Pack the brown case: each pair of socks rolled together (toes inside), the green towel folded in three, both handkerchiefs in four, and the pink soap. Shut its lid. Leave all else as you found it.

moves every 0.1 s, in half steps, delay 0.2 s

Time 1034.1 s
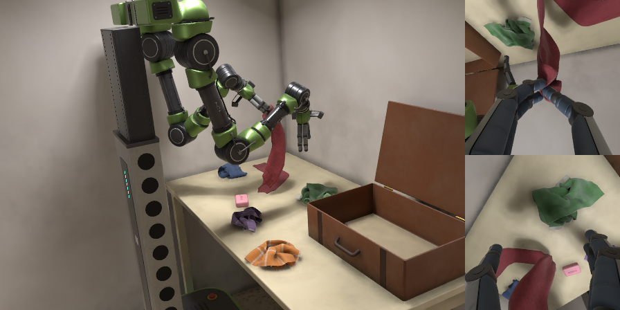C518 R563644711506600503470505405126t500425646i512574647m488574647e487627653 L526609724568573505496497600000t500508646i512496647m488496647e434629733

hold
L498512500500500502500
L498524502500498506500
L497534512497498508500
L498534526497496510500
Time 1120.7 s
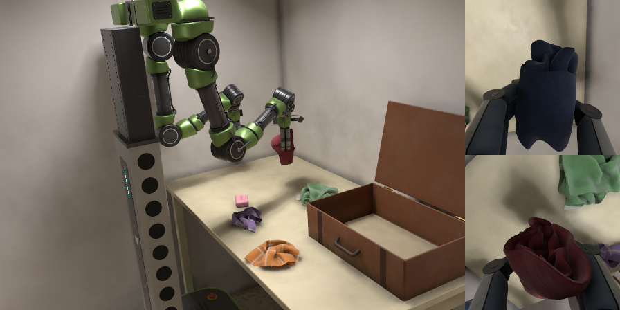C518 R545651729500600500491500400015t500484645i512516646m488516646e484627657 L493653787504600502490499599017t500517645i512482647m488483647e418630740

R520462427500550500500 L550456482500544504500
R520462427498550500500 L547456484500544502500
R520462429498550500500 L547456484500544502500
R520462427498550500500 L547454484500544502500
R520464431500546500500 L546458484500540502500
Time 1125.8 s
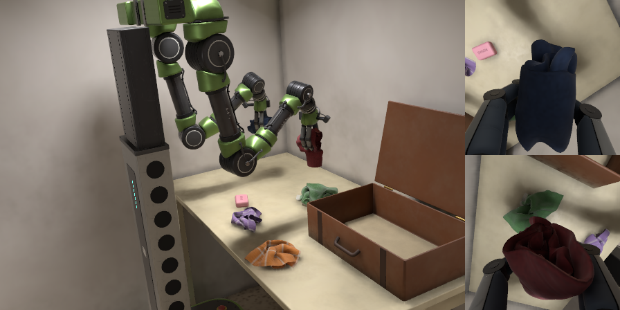C518 R565639680500600500439500421014t500484644i512515646m488516646e493628625 L522639756500600500538500592016t500516645i512483646m488484646e445629719

B500495500
B500496501
hold
hold
B500499499
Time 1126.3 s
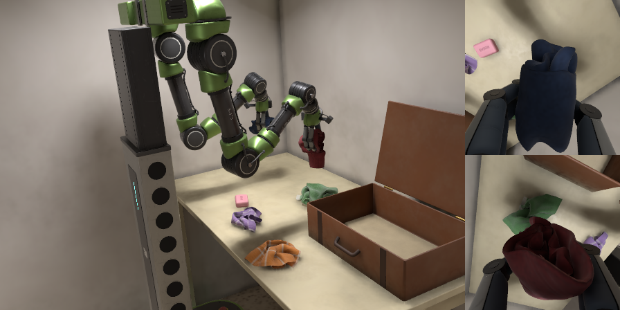C518 R566639678500600500439500421014t500484644i512515646m488516646e494628623 L523639754500600500538500592016t500516645i512483646m488484646e446629717

B500497499
B500496500
B500495501
B500493500
B500492500
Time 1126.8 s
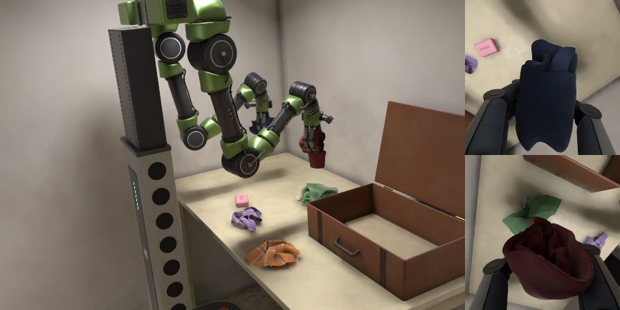C518 R566639677500600500439500421014t500484644i512515646m488516646e495628621 L524639753500600500538500592016t500516645i512483646m488484646e447629715

B501491500
B501491500
B500490500
B500490500
B500489500
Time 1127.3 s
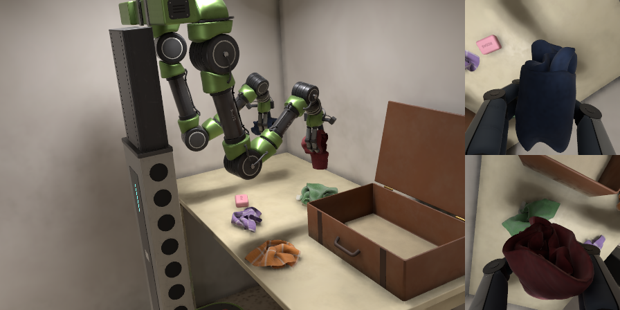C518 R569639672500600500439500421014t500484644i512515646m488516646e497628617 L526639749500600500538500592016t500516645i512483646m488484646e449629711

B500489500
B500490500
B501491500
B501491500
B500492500
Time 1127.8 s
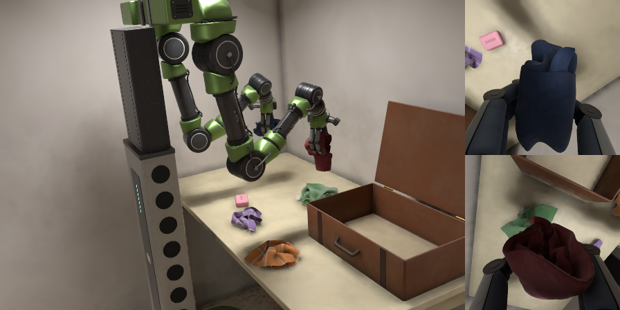C518 R571639667500600500439500421014t500484644i512515646m488516646e500628612 L528639744500600500538500592016t500516645i512483646m488484646e452629706

B500494500
B500495500
B500496500
B500497500
hold
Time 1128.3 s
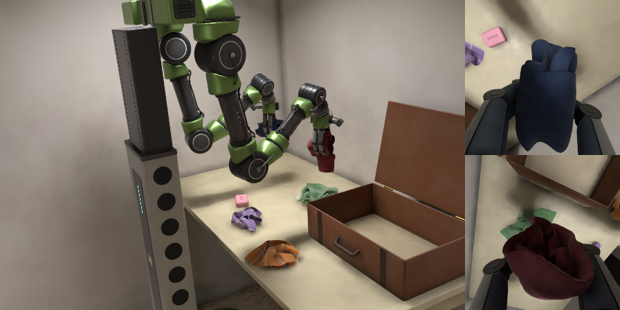C518 R573639664500600500439500421014t500484644i512515646m488516646e501628609 L530639740500600500538500592016t500516645i512483646m488484646e453629703

hold
B500498500
B500496500
B500495500
B500494500
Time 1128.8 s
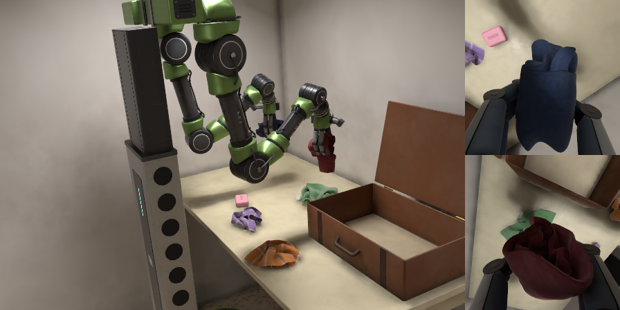C518 R573639664500600500439500421014t500484644i512515646m488516646e502628608 L530639740500600500538500592016t500516645i512483646m488484646e454629702

B500492500
B501491500
B501491500
B500490500
B500490501
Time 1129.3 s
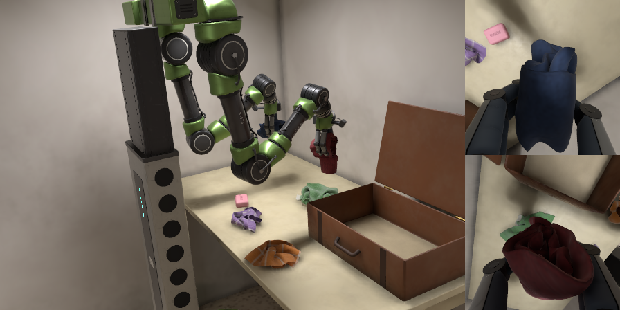C518 R575639660500600500439500421014t500484644i512515646m488516646e503628605 L532639737500600500538500592016t500516645i512483646m488484646e455629700

B500490501
B500490500
B500490500
B501490500
B501491500
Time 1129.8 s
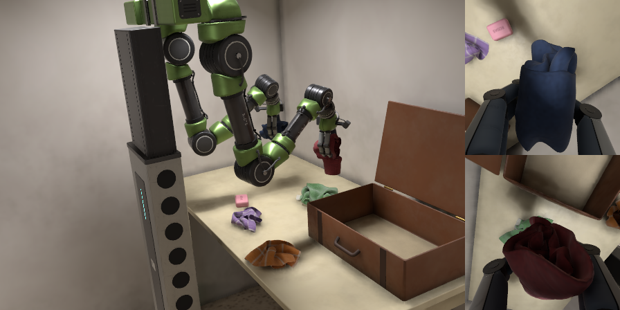C518 R577639655500600500439500421014t500484644i512515646m488516646e506628600 L534639731500600500538500592016t500516645i512483646m488484646e458629694

B500492500
B500493500
B500494500
B500496500
B500497500
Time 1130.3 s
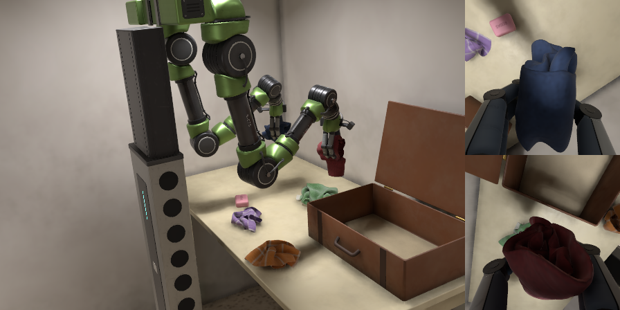C518 R579639651500600500439500421014t500484644i512515646m488516646e508628596 L537639728500600500538500592016t500516645i512483646m488484646e459629691

hold
hold
B500499500
B500497500
B500495500
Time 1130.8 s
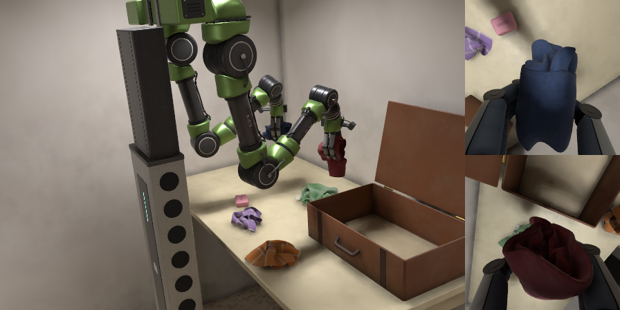C518 R580639650500600500439500421014t500484644i512515646m488516646e508628595 L537639727500600500538500592016t500516645i512483646m488484646e460629689

B500493500
B500492500
B500492500
B500491500
B501490500
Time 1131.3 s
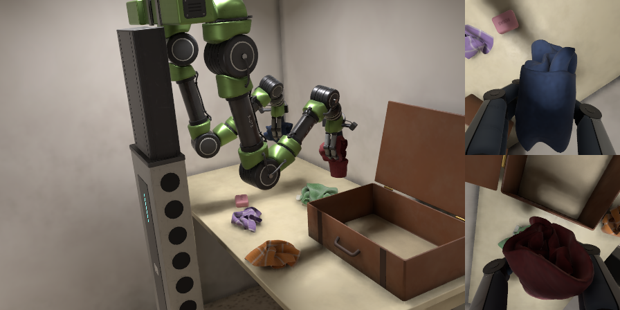C518 R581639647500600500439500421014t500484644i512515646m488516646e510628592 L538639724500600500538500592016t500516645i512483646m488484646e462629686

B501490500
B500490500
B500489500
B500489500
B500491500
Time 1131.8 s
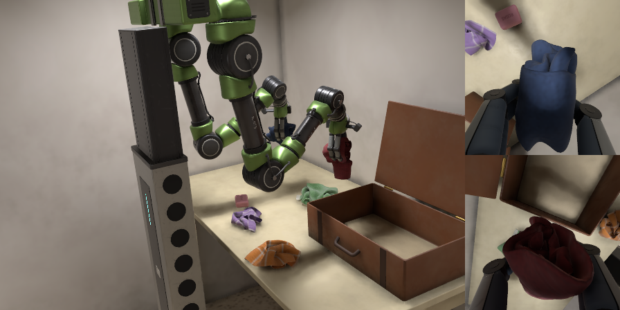C518 R584639643500600500439500421014t500484644i512515646m488516646e512628588 L541639720500600500538500592016t500516645i512483646m488484646e464629682

B500492500
B501492500
B501493500
B500494500
B500496500
